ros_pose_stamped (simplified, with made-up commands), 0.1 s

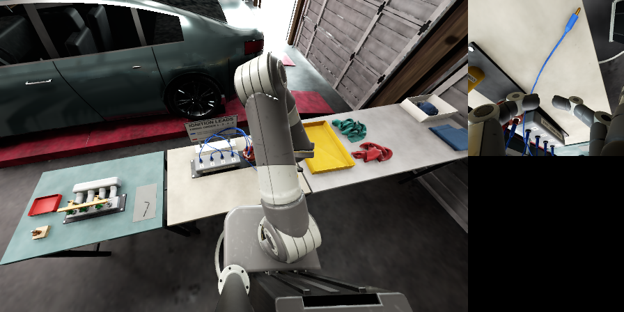R 402 -70 850, 11 26 -96, -92 38 0, 19, tips 0 -22 158, 30 125 157, 0 20 160, -30 125 157. Base. Camera 9 154 1652, 54 -2 -84, -3 -100 0
pose: {position: {x: 0.4020, y: -0.0703, z: 0.8499}, orientation: {x: -0.550, y: 0.823, z: 0.080, w: 0.119}}
gripper: {position: 0.0187}
thumb: {thumb_x: 0.0000, thumb_y: -0.0221, thumb_z: 0.1583}
index: {index_x: 0.0303, index_y: 0.1249, index_z: 0.1567}
middle: {middle_x: 0.0000, middle_y: 0.0199, middle_z: 0.1601}
ring: {ring_x: -0.0303, ring_y: 0.1247, ring_z: 0.1570}
base: {forward: 0.0000, left: 0.0000, turn_left: 0.000}

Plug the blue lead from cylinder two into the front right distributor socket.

pose: {position: {x: 0.3699, y: -0.1135, z: 0.8394}, orientation: {x: -0.544, y: 0.839, z: 0.014, w: 0.016}}
gripper: {position: 0.0186}
thumb: {thumb_x: 0.0000, thumb_y: -0.0220, thumb_z: 0.1584}
index: {index_x: 0.0303, index_y: 0.1243, index_z: 0.1564}
middle: {middle_x: 0.0000, middle_y: 0.0203, middle_z: 0.1603}
ring: {ring_x: -0.0303, ring_y: 0.1246, ring_z: 0.1570}
